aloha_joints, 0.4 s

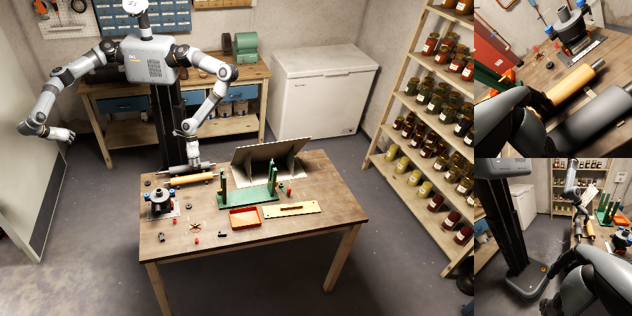R joints 63 52 -58 56 113 -111 -70, 532 -326 280, -50 -23 -83, -22 97 -14, 19, tips 17 22 123, 26 71 125, 6 44 75, -13 40 66. L joints 62 78 -122 120 8 -48 127, 420 293 82, -14 -5 -99, -92 -36 15, 72, tips 17 -2 124, 28 -91 124, 6 -91 125, -17 -91 121. Torso joints 834. Base. Camera 1695 701 1288, -74 -9 -66, -12 99 1
[1.089, 1.358, -2.130, 2.086, 0.140, -0.846, 2.217, 0.75, 0.017, -0.002, 0.124, 0.028, -0.091, 0.124, 0.006, -0.091, 0.125, -0.017, -0.091, 0.121, 1.095, 0.904, -1.013, 0.982, 1.977, -1.933, -1.216, 0.20, 0.017, 0.022, 0.123, 0.026, 0.071, 0.125, 0.006, 0.044, 0.075, -0.013, 0.040, 0.066, 0.834, 0.000, 0.000, 0.000]

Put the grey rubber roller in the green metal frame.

[1.027, 1.259, -2.129, 1.981, 0.082, -0.842, 2.307, 0.75, 0.017, -0.002, 0.123, 0.028, -0.091, 0.124, 0.006, -0.092, 0.125, -0.017, -0.091, 0.121, 1.096, 0.906, -1.013, 0.984, 1.977, -1.933, -1.214, 0.20, 0.017, 0.022, 0.123, 0.026, 0.071, 0.125, 0.006, 0.044, 0.075, -0.013, 0.040, 0.066, 0.834, 0.000, 0.000, 0.000]
